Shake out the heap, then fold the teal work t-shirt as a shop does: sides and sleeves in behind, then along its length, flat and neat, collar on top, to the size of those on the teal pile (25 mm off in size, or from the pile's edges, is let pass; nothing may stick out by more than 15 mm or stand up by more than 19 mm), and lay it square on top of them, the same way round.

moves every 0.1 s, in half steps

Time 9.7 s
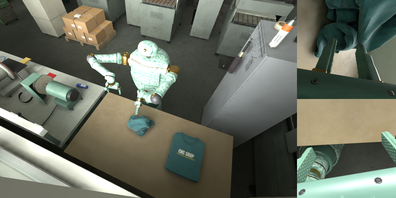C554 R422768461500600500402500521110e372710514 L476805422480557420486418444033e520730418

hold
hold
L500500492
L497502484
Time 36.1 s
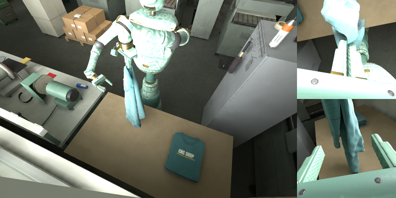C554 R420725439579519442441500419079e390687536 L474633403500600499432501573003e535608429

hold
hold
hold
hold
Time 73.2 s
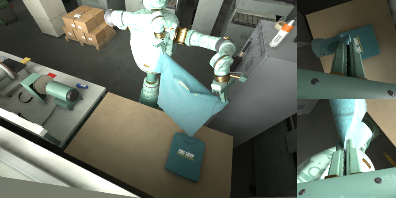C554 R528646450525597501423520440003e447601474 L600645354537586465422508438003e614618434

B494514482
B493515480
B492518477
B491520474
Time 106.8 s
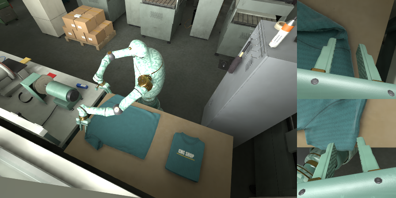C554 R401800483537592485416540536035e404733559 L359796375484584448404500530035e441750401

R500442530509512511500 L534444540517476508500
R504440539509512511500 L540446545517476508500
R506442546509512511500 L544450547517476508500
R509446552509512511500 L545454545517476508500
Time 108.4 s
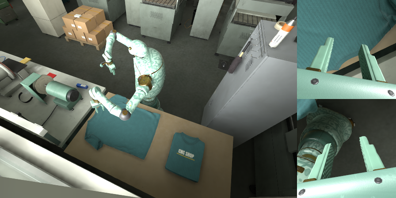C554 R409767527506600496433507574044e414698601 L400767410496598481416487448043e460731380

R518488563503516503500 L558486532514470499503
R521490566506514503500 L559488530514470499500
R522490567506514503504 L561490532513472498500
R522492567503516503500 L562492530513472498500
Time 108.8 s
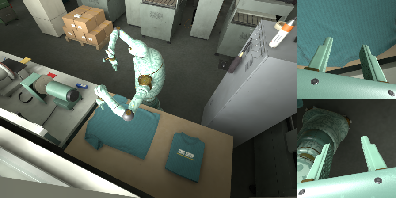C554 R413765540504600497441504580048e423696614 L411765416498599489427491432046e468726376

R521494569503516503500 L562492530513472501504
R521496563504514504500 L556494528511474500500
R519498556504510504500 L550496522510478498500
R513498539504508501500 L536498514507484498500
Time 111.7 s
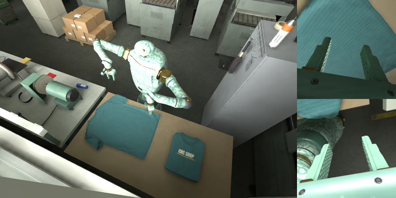C554 R410764499500600500405500531051e376700565 L510764408500600500521500402050e579724404

B495491567
B496492561
B497493555
B497494549
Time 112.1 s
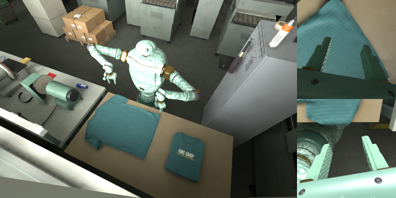C554 R415764486500600500401500513051e369700543 L530763414500600500538500408050e599724423

B497495540
B497496530
B498497522
B499499513
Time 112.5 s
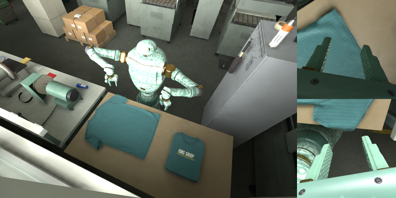C554 R418764480500600500400500505051e367700532 L539763419500600500546500411050e608724435

hold
hold
hold
E499501
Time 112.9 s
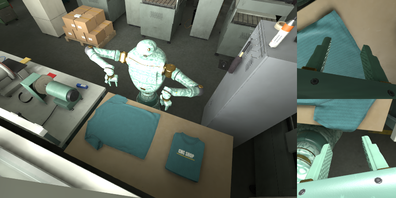C554 R418764480500600500400500504051e367700531 L539763419500600500546500411050e609724436

E485501
E458503
E426504
E401506
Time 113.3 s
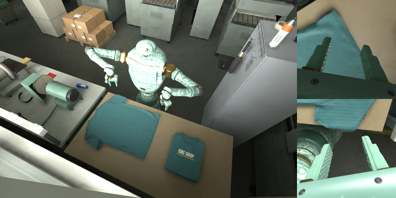C554 R418764480500600500400500505051e367700531 L539763419500600500546500411050e609724436

E393506
E405505
E434504
hold
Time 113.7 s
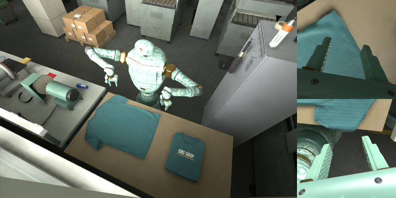C554 R418764480500600500400500505051e367700531 L539763419500600500546500411050e609724436

hold
hold
hold
hold
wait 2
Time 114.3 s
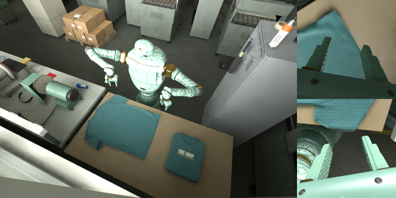C554 R418764480500600500400500505051e367700531 L539763419500600500546500411050e609724436

B494501501
B481502502
B466504502
B456506502
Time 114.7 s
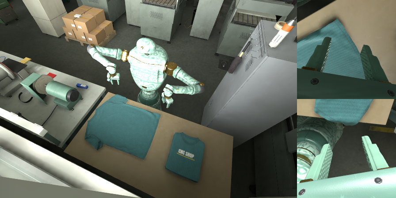C554 R423764488500600500400500504051e371700537 L545764428500600501547500412050e613724443

B451506503
B454505503
B464504502
B477503501
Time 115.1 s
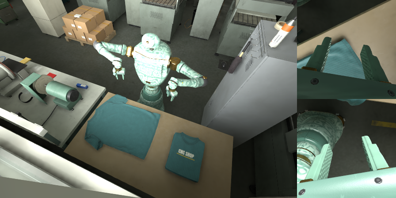C554 R432763503500600500400500503051e380700553 L554763443500600500547500412050e623724461

hold
hold
hold
hold
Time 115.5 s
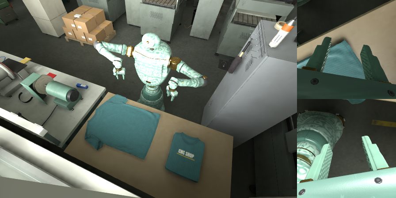C554 R433764504500600500400500503051e382700555 L555764445500600500547500412050e624724463

hold
hold
hold
R500496500 L500494500
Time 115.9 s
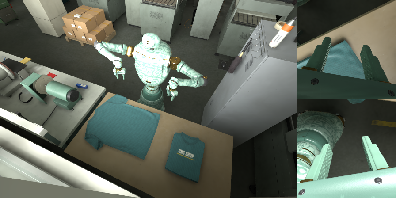C554 R433764504500600500400500503051e382700555 L555763445500600500547500412050e624724463

R502480504e499494503 L502480504e502478504
R502464504e500484504 L502464504e501458508
R501456502e502472504 L501454502498500501500e501448508
R500454500e502472504 L500454500e500452504
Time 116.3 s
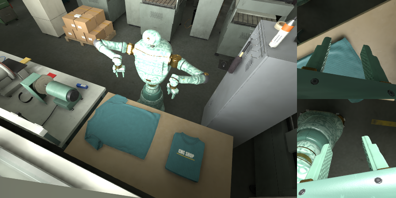C554 R433755505500600500400500503051e382697555 L555755445500600499547500412050e624716464

R500462500e502478504 L500462500e498464505
R499474498e500482500 L500474500502500499500e500466504
L500490500e499478503
Le501492502
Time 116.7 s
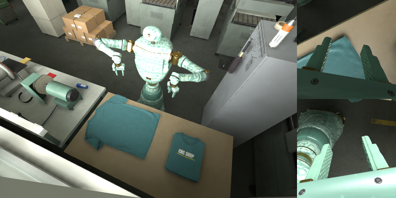C554 R433751504500600500400500503051e382693555 L555751445500600500547500412050e624709465

hold
hold
hold
R497510499498498501500 L497508499498502501500
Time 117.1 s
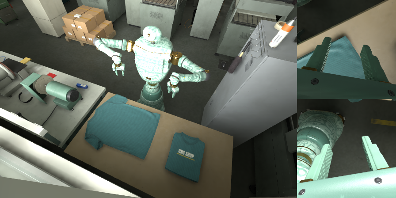C554 R433751504500600500400500503051e382693556 L555751445500600500547500412050e624709465

R495528493498494501500 L493522494498504501500
R491552489497486503500 L488542487496508500500
R487574484495480504500 L484560483494510500496
R485590480493476505500 L481572480492514501500
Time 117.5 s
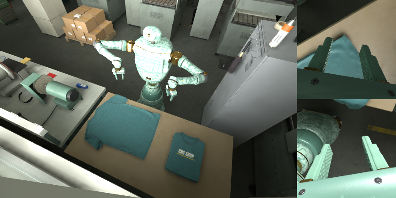C554 R431765501498600497400498491051e381699554 L552762442500600497541497409046e623713464

R484598481491474506500 L480578478492516501500
R487596484491472506500 L481578480490518502500
R488592486490472506500 L480578482490518502497
R490582487490472506500 L481572484490518502500
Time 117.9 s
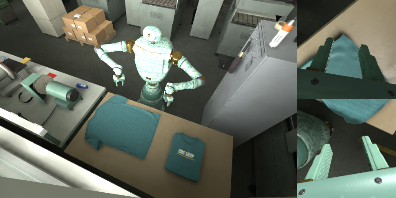C554 R428786497495599491405492471051e381710551 L547779437498600491529492405043e620722462

R492574490491472506500 L483564485490516502500
R495564493491472506500 L485558489491518504500
R496554495489472509500 L487552494490518502500
R499544498484476513500 L488544496486516502500
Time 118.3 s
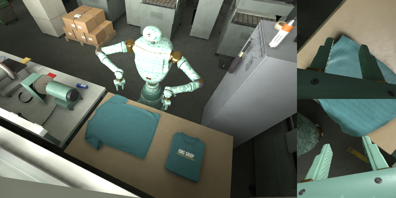C554 R427799495492598482413484453051e381718551 L544792435495599484517486402043e617729462

R503538501481478516500 L488540498484516502497
R506534504482478518500 L489534500481518501500
R507530506480480519500 L492530501477518503500
R508526510479480517500 L492528501477516503500
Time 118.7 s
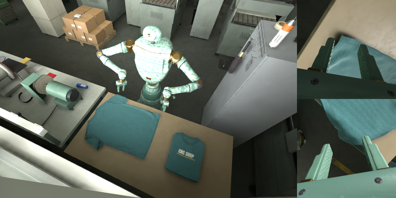C554 R428807496483593466425466444051e382725551 L541799435490595471504471404040e618733464

R511524511479478517500 L492526501477516501500
R511522511482480518500 L492524501477518501500
R512520513482480518500 L492522501477518501500
R511518511479480517500 L492520501477516501500
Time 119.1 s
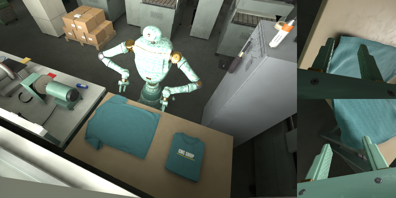C554 R431812499478584450440448439051e384732553 L539805435485589456493455411040e618738467

R508516510479480517500 L493516503477516503500
R505514511479484522500 L493514503477516503500
R504514509477490522500e514538498 L494514502475512502500
R503512507477492522500 L494512502473510502500
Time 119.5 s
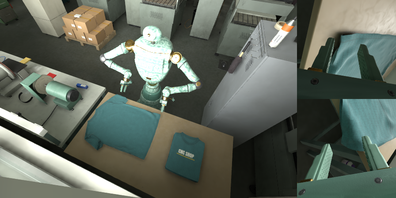C554 R432815500472570434456430444051e386740555 L538808436478579443485439422040e619741470

R504512509477492522500 L494510502473508502500
R504510509474492521500 L497508503473508502500
R504510509474492521500 L498508505473508502500
R504508509477492522500 L498508505473508502500
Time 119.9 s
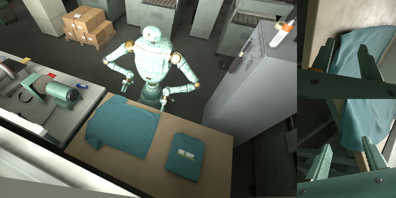C554 R433817502466551421472414457051e390749556 L537810436473566430482425436040e620746473

R504506509477492522500 L498506505473506502500
R506504509478492520500e520530501 L499502507475506502500
R503502507481494516500 L499500507479506502500
R502500506487496512500 L500500504484504502500
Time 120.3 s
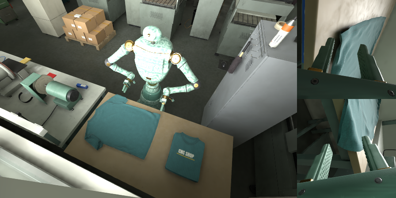C554 R433818504465533413486406470051e395755557 L536811438468552421481415451040e620750476

R502500504494498507500 L499500503490502502500
R501500502497498503500
hold
hold
R500500500
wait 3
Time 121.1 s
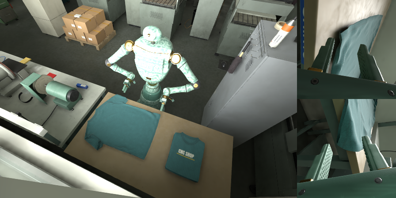C554 R433818504465531412488405471051e396757558 L536811438468550420482413454040e619751477

R500500500
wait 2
R498502496494500502500 L499500498498500501500
R497506493491500504505 L497502499496500502497
R494510490485500506500 L493506499494500502500
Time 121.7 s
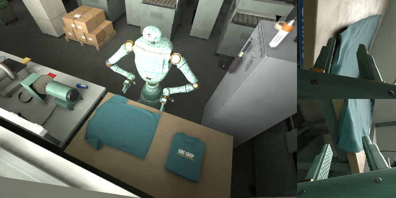C554 R433819503464527411490404475051e397758557 L536811437467549419482413455037e619751477

R492512486478500509510 L490508496493500503500
R492516486476500510500 L487508494491500504500
R493514488478500509500 L489506494491500504496
R494510490483500507500 L490508496490502502500
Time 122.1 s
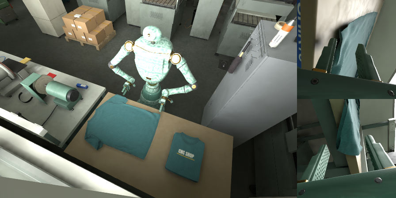C554 R431823500463507407497400493061e402764558 L533813436466542416485409461033e616755478

R494506491490500506500 L490508496491502504500
R494504490495500504500 L492506497493500503500
R492500481 L495502498
R489498472e497494477 L497500499
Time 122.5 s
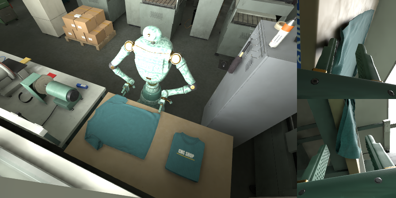C554 R430823497463503407499400497061e404766557 L531814435465537414486407465033e614758478

R486496467e496492474 L498500496
R488496470e496492480 L497500493
R492496480500500500495 L496500491
R495492489 L495500489
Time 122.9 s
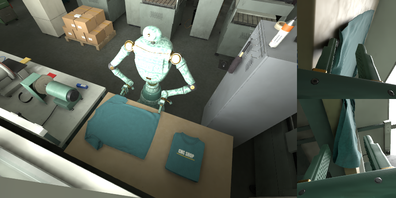C554 R427822491463503407499400497056e403764552 L531814434465537414486407465033e614758478

R499486498500500500494 L495502487
R500486506 L495500487e491498489
R504486509499500498493 L496500484
R504486509 L495500483
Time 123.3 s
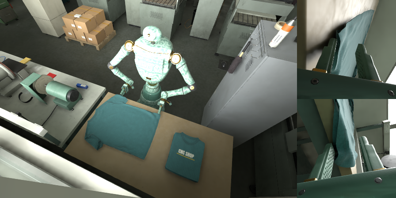C554 R428819492463503407498400497043e402763553 L529814431465538414486407465033e612757476

R504486509500500500491 L494500485
R504486509 L494500485
R503486507 L494500485
R500490500 L494500485
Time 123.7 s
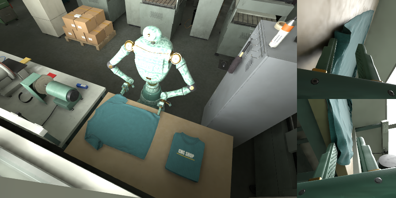C554 R428817494463504407499400497034e400762555 L528814428465538414486407465033e611757475

R497496493 L495500487
R494498485 L497500493
R492498481 L498500496
R495500487
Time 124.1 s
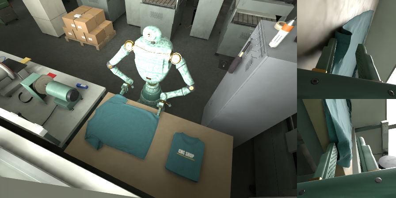C554 R427816490463503407499400497034e400761553 L528814426465538414486407465033e610757474

hold
hold
hold
R500498500504500498500 L499500498502500499500
R500498500507500497500 L499500498506500498500
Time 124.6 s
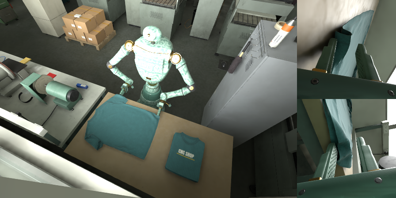C554 R427816490463504407498400496034e399760553 L528814426465538414485408465033e610757474

R499498498515502494500e485480489 L499500498512500497500
R498496496522502491503 L498500496517500495503
R498496494528500489500 L498502496520498492503
R498498494532500487500 L498504496524498490500
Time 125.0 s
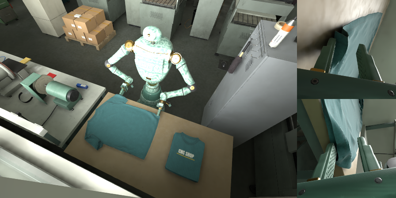C554 R427816489463521409492402480037e395755551 L527814425467549419482413454036e611754472

R496498495532500487500 L498504496526500489500
R498498494532500487504e476460503 L498502496524500490500e495474476
R498500494533500486500 L498502496525500492500
R498500494533500485500 L498502496525500492503
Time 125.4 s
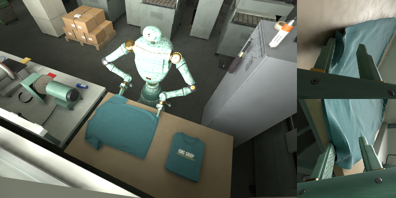C554 R426815488466543416484410460041e390746551 L527815425471564429476423441036e610749467

R498500494531500485500 L498502496524500490500
R498500494532500487500 L498504496524500490500
R498500494532500487500 L498504494524498490500
R498502494533500486503 L497504497525498492500
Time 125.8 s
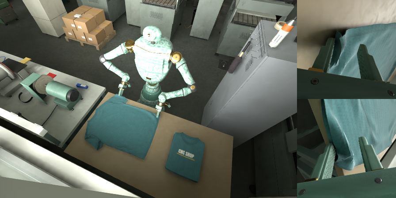C554 R426816487472567431475426437041e386737549 L527816424478580444470440426039e607746463

R498504496533500486500 L497504497525500492500
R498504496533500486500 L497504499524500490500
R498506496532502487500 L499504498524500490500
R500506496532502487500 L499504498527500491500
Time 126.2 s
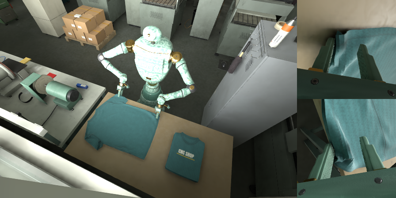C554 R425817486480584451468446422044e385730544 L526817423484590460466457417039e603743459

R500506496533500486500 L499504498527500491500
R498506494533500486500 L498506501524500490500
R497506497533500486500e504484479 L498506501524500490500
R497506499531500485500 L500504500524500490500
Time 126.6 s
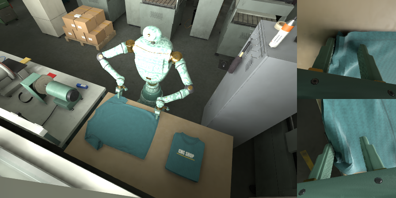C554 R425818485488596473465471411044e386724539 L526819423491597477463476410039e598741455

R499506498529500486500 L499504503523500493500
R500506496526500489500 L498504501519500494500
R501504497519500492500 L500502500513500495500
R500502500511500495500 L500500500509498496500
